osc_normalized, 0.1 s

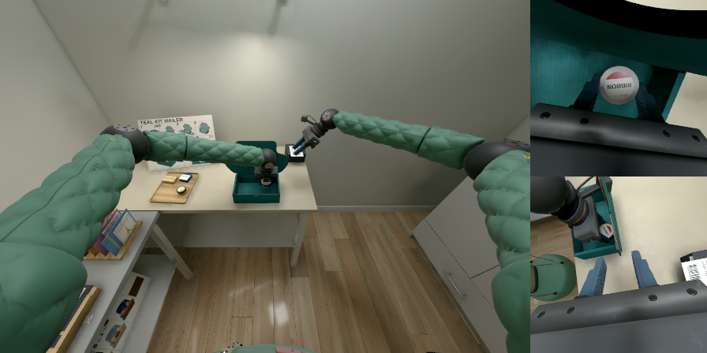R 907 -155 1024, 0 64 -77, 100 0 0, 40. L 859 -8 846, 25 0 -97, 1 -100 0, 52. Base. Head 0 42. Camera 153 -3 1542, 73 0 -68, 0 -100 0

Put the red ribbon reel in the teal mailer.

[0.000, 0.000, 0.000, 0.000, 0.000, 0.000, 0.27, -0.001, -0.002, -0.042, 0.000, 0.000, 0.000, 0.23, 0.000, 0.000, -0.001, 0.000, 0.000]
